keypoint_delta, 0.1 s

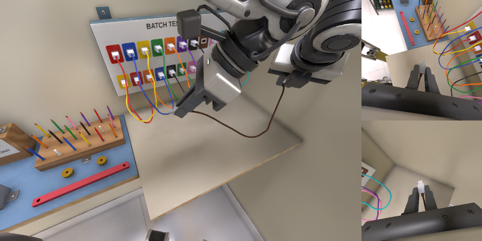R 283 197 340, 32 76 57, 88 -1 -48, 15. L 3 193 227, -57 82 9, 10 -4 99, 15. Base. Head 9 46. Camera 395, 0 71 70, 100 0 0

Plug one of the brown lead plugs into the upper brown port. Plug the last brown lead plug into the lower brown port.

R506464513486500501463500521 L507462506513504507509503537 B500500500 E499499
